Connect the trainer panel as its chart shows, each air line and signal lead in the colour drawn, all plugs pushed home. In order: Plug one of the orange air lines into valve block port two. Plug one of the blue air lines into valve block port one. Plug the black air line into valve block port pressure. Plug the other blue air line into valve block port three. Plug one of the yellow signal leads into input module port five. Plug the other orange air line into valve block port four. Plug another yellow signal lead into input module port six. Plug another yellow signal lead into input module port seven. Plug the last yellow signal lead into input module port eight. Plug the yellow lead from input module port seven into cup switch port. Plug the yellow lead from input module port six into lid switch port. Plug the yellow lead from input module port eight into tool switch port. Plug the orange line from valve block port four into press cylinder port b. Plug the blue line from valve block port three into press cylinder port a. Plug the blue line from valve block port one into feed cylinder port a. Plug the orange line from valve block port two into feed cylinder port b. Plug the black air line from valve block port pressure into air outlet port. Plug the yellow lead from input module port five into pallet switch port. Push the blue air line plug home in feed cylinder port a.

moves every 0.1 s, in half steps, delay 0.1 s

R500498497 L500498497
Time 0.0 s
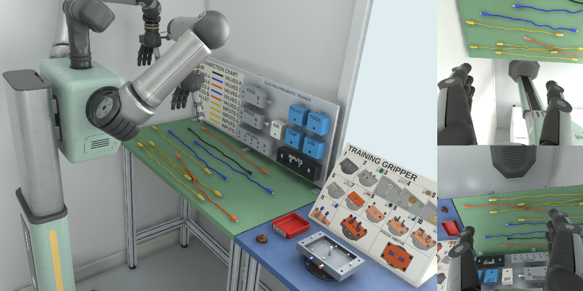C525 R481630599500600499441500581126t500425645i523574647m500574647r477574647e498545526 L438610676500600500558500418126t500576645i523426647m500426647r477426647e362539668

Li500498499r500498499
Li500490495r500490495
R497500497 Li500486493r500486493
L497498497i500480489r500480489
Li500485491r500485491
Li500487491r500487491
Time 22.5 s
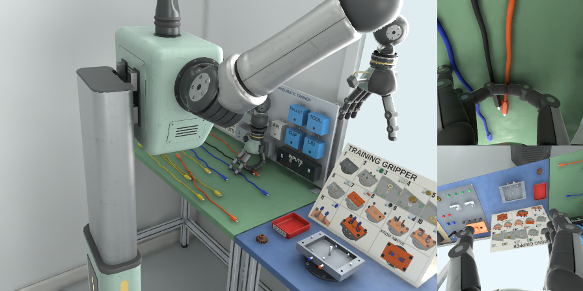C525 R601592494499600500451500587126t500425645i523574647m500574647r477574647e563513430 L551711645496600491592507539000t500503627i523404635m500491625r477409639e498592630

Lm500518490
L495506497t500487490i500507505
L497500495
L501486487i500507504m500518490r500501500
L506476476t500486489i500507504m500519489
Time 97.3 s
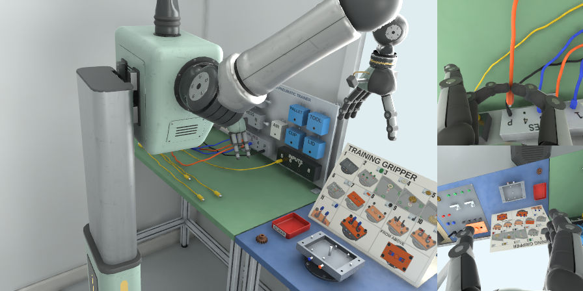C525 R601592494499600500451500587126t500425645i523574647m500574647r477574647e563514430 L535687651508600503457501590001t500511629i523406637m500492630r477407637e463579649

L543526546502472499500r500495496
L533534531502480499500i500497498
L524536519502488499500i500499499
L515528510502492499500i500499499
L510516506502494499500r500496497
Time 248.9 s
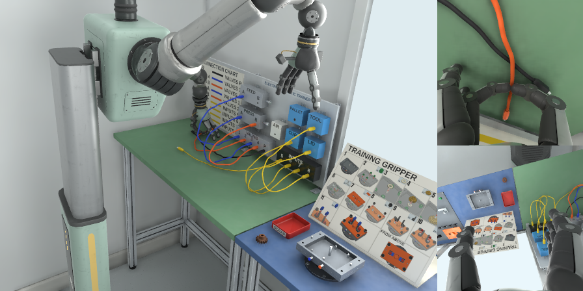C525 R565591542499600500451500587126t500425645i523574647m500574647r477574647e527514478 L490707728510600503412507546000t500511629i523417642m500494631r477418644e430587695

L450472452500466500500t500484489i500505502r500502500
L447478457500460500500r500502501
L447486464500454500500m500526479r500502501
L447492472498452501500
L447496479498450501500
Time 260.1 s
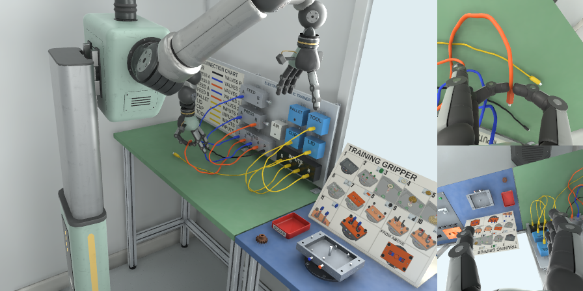C525 R565592541499600500451500587126t500425645i523574647m500574647r477574647e527513478 L484686651506600505406504535003t500513628i523417643m500492631r477423645e435584695

L563424457501522502500t500491496m500515491r500499500e594422473
L564422466501520502500t500492496m500513492e583410472
L568422478501520502500e565410470
L570422491500522503500e549424469
L571426505498520501500e533440474
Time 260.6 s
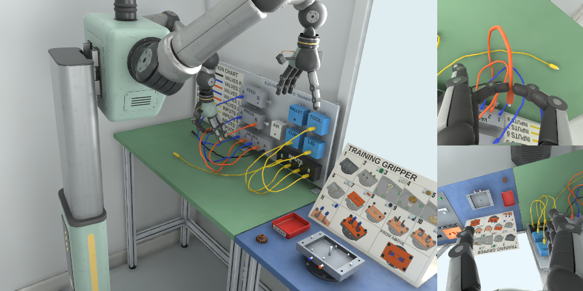C525 R565592541499600500451500587126t500425645i523574647m500574647r477574647e527513478 L503665641505600505415502553003t500513628i523417643m500492631r477422645e455561687

L573428519500520500500e526438474
L575430532500522500500e524440472
L572436541501522502500e520456476
L570442548500520500500t500491495m500516489e520468476
L569448554502520499500m500515490r500501500
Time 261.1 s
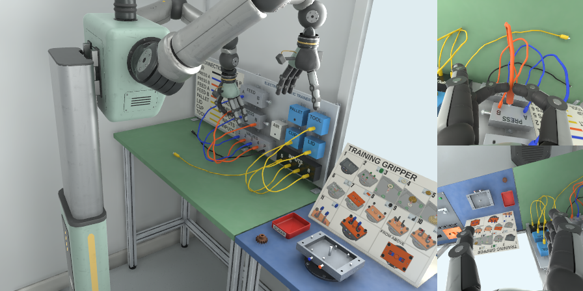C525 R565592541499600500451500587126t500425645i523574647m500574647r477574647e527514478 L525645650505600504429501571003t500513628i523417643m500492631r477422645e461547681

L561464552502518499500t500490494m500517488
L550488545500514500500t500492496i500495497m500514491
L539510536502510499500
L529528526502508499500
L520532517502506499500
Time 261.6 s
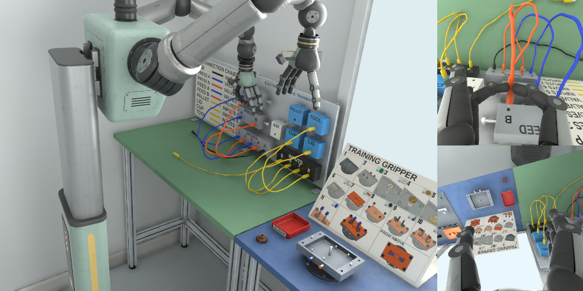C525 R565592541499600500451500587126t500425645i523574647m500574647r477574647e527514478 L538642661506600504438500579003t500513628i523414642m500492631r477423645e467548676

L511524512
L506512505500502500500
hold
hold
hold
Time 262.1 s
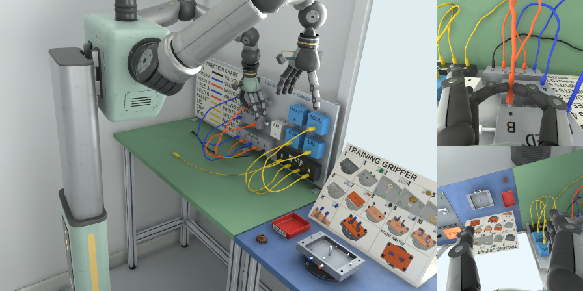C525 R565592541499600500451500587126t500425645i523574647m500574647r477574647e527514478 L542647663505600504441500580003t500513628i523413641m500492631r477423645e469550675

hold
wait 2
L497498502
hold
L496498501
hold
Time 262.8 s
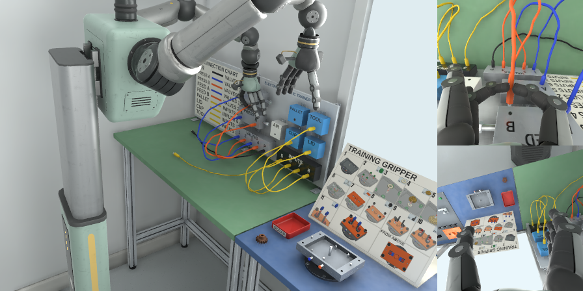C525 R565592541499600500451500587126t500425645i523574647m500574647r477574647e527514478 L541647664505600504440500580003t500513628i523413641m500492631r477423645e469550675

hold
L501492504
L504488509
L505488511
L507494510
L507500510
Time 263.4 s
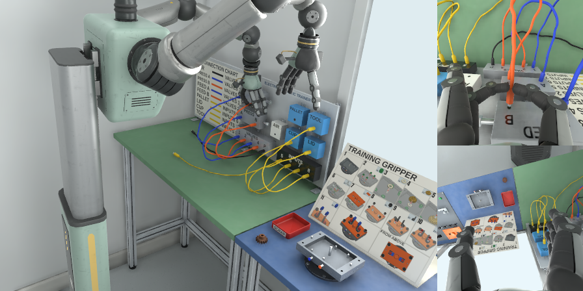C525 R565592541499600500451500587126t500425645i523574647m500574647r477574647e527514478 L543645666505600504440500580003t500513628i523413641m500492631r477423645e469549674

L506504508
L506500505
L504494505
L504492505t500491495m500516489
L505492506t500489494m500519487r500499500
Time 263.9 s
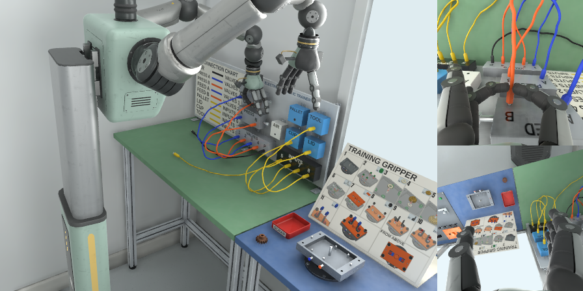C525 R565592541499600500451500587126t500425645i523574647m500574647r477574647e527514478 L545645667505600504440500580003t500513628i523413641m500492631r477423645e471550673

L505494506t500488493m500521485
Lt500486492m500523483
Lt500485490m500525480
Lt500484490m500526480
hold
L505496506
L509496509502502499500
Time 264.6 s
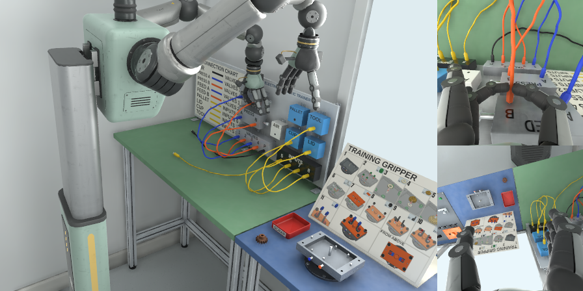C525 R565592541499600500451500587126t500425645i523574647m500574647r477574647e527514478 L545645667505600504441500580002t500512628i523413641m500492631r477422645e471550672

L513496511
L514496512
L514496512499500498500
hold
L514498512
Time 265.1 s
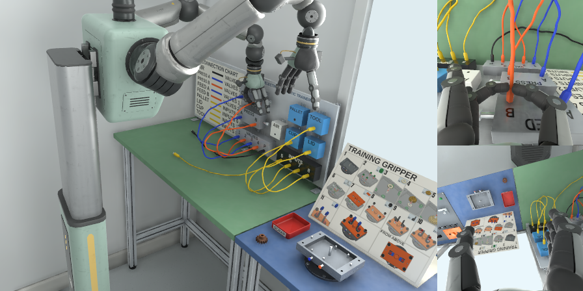C525 R564591541499600500451500587126t500425645i523574647m500574647r477574647e527514478 L546645668505600504441500581002t500512628i523413641m500492631r477422645e472550671

hold
L513498511
hold
hold
hold
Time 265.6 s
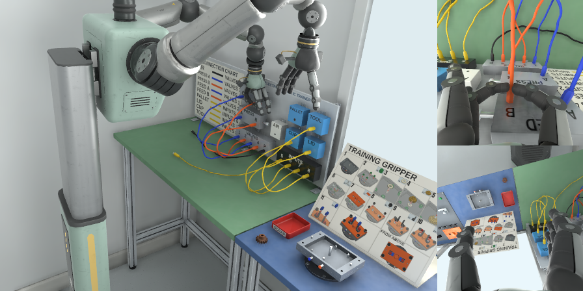C525 R565592541499600500451500587126t500425645i523574647m500574647r477574647e527514478 L547645668505600504441500581002t500512628i523413641m500492631r477422645e472551671

L506496505t500486491i500497498m500523482r500498499
L504496505t500494496i500496497m500511491r500489494
L501494502t500504501i500491493m500496498r500482489
L497490500t500508501m500490499r500482488
L493476498t500508501i500491493m500489499r500487491
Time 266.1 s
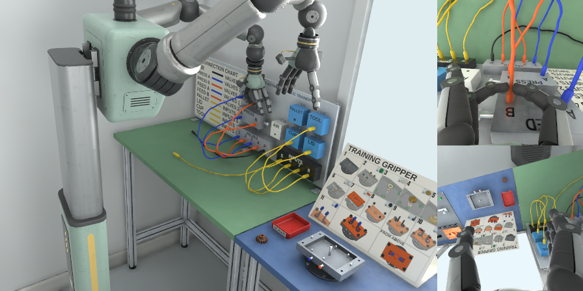C525 R565592541499600500451500587126t500425645i523574647m500574647r477574647e527514478 L547645668505600504441500581006t500514628i523410639m500490630r477409638e472550672

L488464494t500507500i500493495r500491493e493474498
L478456487500498500500t500503500m500497500
L463454477500496500500t500501500
L442464465500494500500t500499500i500495496
L426478463500490500500i500495496e456470525
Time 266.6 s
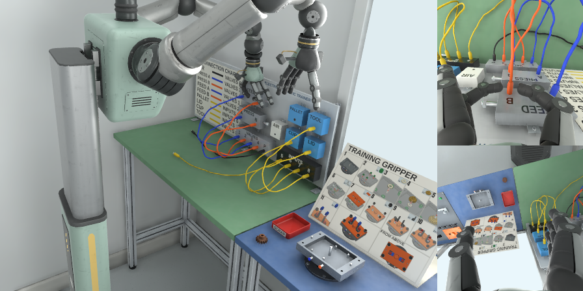C525 R565592541499600500451500587126t500425645i523574647m500574647r477574647e527514477 L539634663506600504439500579022t500521629i523402633m500481630r477398629e465543676

L417492484500482500500i500495496e448476531
L412500512497476500500e438492540
L415506542497470500500e428506547
L417508566497468500500e423514547
L415510574497466500500e420520543
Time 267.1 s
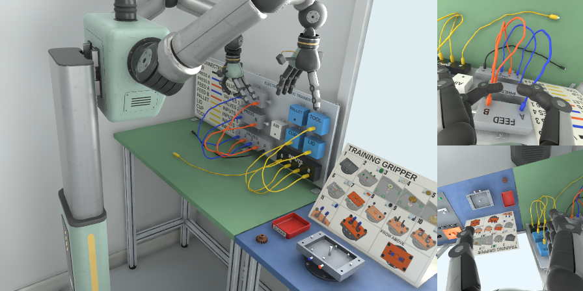C525 R565592541499600500451500587126t500425645i523574647m500574647r477574647e527514478 L519634667506600505424501565021t500520629i523399630m500481630r477398629e445540687

L415510574499464498500e418520537
L419512572499466498500e421522531
L423516571500466500500e424524525
L429526569500466500500e431528521
L434538566500466500500e440532516
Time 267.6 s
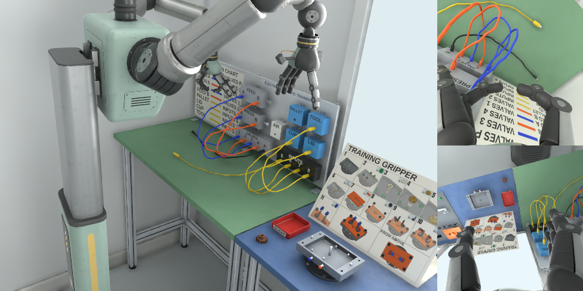C525 R565592541499600500451500587126t500425645i523574647m500574647r477574647e527514478 L497638688506600505407503536021t500520629i523399630m500481630r477398629e421547696

L446556562500466500500
L454572556500466497500
L465582550500466497500
L467588549502464499500
L471592548502464499500e495556506
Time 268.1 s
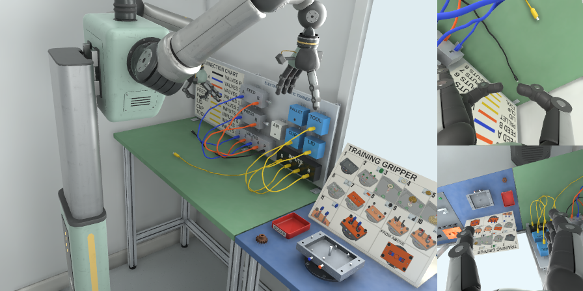C525 R565592542499600500451500587126t500425645i523574647m500574647r477574647e527514478 L484657705505600506400504504021t500520629i523399630m500481630r477398629e412559699

L472592550500466497500e496560505
L477588554500466497500
L484586556502466496500
L494584556503468498500
L503578555502472499500
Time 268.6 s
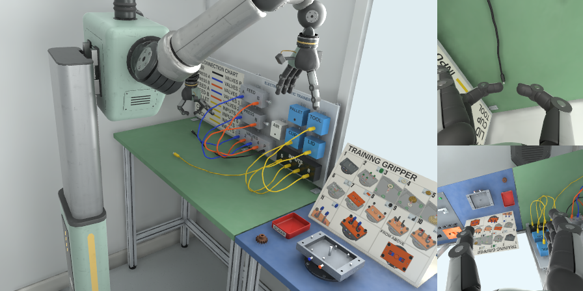C525 R565592542499600500451500587126t500425645i523574647m500574647r477574647e527513478 L478683720503600508405506471021t500520629i523399630m500481630r477398629e416572699

L517570547500480497500
L526560536502486496500
L526542523
L518522511502498499500
L508508504
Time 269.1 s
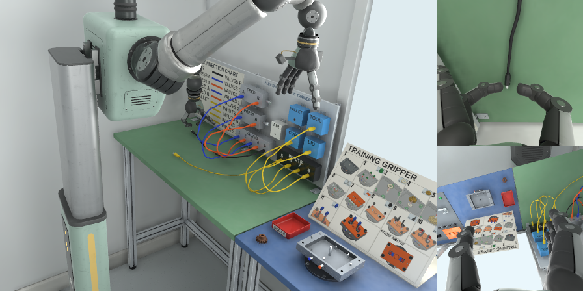C525 R565592542499600500451500587126t500425645i523574647m500574647r477574647e527513478 L483700731503600509410507457021t500520629i523399630m500481630r477398629e429582697

hold
L499498498
hold
L499500498
L499512498
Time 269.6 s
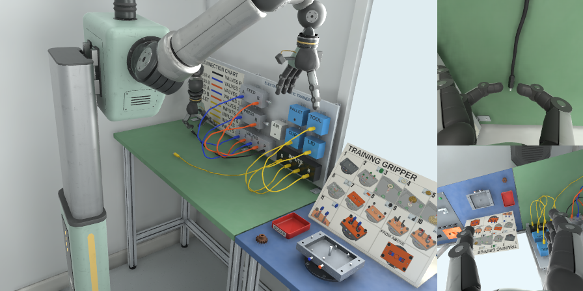C525 R565591541499600500451500587126t500425645i523574647m500574647r477574647e527513478 L484701732503600509410507457021t500520629i523399630m500481630r477398629e429582696

L499524498
L497530500e524518492
L499532498
L499528498
L498520497
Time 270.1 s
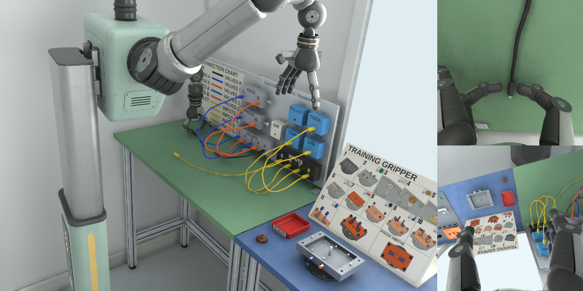C525 R565592541499600500451500587126t500425645i523574647m500574647r477574647e527513478 L484708732503600509410507457021t500520629i523399630m500481630r477398629e433587695

L497514500
L499512498
hold
Lt500501502
hold
